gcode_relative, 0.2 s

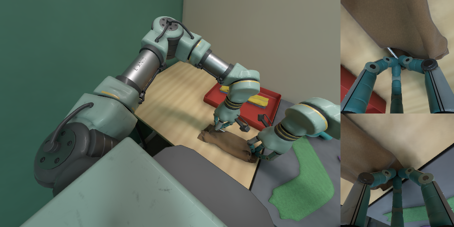R 453 -112 16, 0 0 -100, 26 -97 0, 6, tips 0 -11 146, 9 5 146, -9 6 147. L 455 61 30, 0 0 -100, -100 1 0, 1, tips 0 11 145, 3 -4 146, -7 -6 144. Base. Camera 85 49 482, 49 41 -77, 64 -77 0

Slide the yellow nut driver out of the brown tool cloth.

T1 G91 G1 X0.0 Y0.0 Z0.0 A0.0 B0.0 C0.0 S4.1
T1 M100 (thumb) 0.0 1.2 0.2
T1 M100 (index) -1.9 -1.0 -1.0
T1 M100 (middle) 3.9 -2.9 -2.0
T2 G91 G1 X0.0 Y0.0 Z0.0 A0.0 B0.0 C0.0 S23.6
